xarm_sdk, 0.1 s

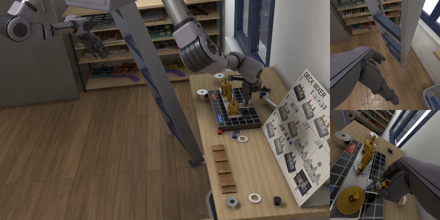R 300 -451 89, -1 0 -100, 93 36 -1, 24, tips 14 26 124, 22 66 125, 5 66 125, -12 43 56, -28 40 50. L 158 250 219, 9 -53 -84, -70 -63 33, 96, tips 15 12 123, 26 -105 124, 5 -106 125, -16 -106 122, -40 -102 103. Base. Camera -828 -941 867, 63 54 -56, 60 -80 -10
right.set_servo_cartesian([300.1, -450.6, 89.3, -179.4, -0.3, 110.9])
right.set_gripper_position(217)
right.move_thumb(14.0, 26.3, 123.8)
right.move_index(22.1, 65.8, 125.3)
right.move_middle(5.0, 65.8, 124.5)
right.move_ring(-11.8, 42.8, 55.7)
right.move_little(-27.7, 40.1, 50.4)
left.set_servo_cartesian([158.0, 250.0, 218.7, 158.8, -25.6, -38.6])
left.set_gripper_position(850)
left.move_thumb(15.0, 12.0, 123.1)
left.move_index(25.9, -105.4, 124.4)
left.move_middle(5.0, -106.2, 125.3)
left.move_ring(-16.1, -106.3, 121.7)
left.move_little(-39.7, -102.0, 103.2)
base.move(0.0, 0.0, 0.0)

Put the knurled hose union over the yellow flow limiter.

right.set_servo_cartesian([301.6, -450.8, 88.2, -180.1, 0.0, 89.9])
right.set_gripper_position(88)
right.move_thumb(17.6, 52.3, 114.9)
right.move_index(21.2, 51.5, 121.1)
right.move_middle(5.0, 54.4, 120.4)
right.move_ring(-11.7, 42.9, 55.7)
right.move_little(-27.5, 40.2, 50.3)
left.set_servo_cartesian([158.2, 250.0, 218.8, 158.9, -25.6, -38.6])
base.move(0.1, -0.2, 0.0)
